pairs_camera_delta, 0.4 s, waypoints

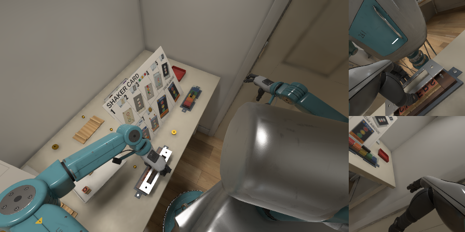R 406 -137 821, 1 18 98, -45 -88 17, 96, tips 15 -12 123, 21 106 124, 4 106 125. L -72 220 654, -4 54 84, -89 -41 22, 39, tips 15 -19 124, 22 -73 125, 4 -73 125. Base. Camera 1528, 4 -54 -84

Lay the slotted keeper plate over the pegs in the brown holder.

R: position x=+0 y=+0 z=+0 thumb thumb_x=+0 thumb_y=+0 thumb_z=+0 index index_x=+0 index_y=+0 index_z=+0 middle middle_x=+0 middle_y=+0 middle_z=+0 | L: position x=-10 y=-3 z=+4 rotation rx=-0.1 ry=+0.3 rz=-0.3 grip=-15 thumb thumb_x=+1 thumb_y=-17 thumb_z=-4 index index_x=-1 index_y=+13 index_z=-3 middle middle_x=+0 middle_y=+7 middle_z=-2 | base forward=+0 left=+0 turn_left=+0.0
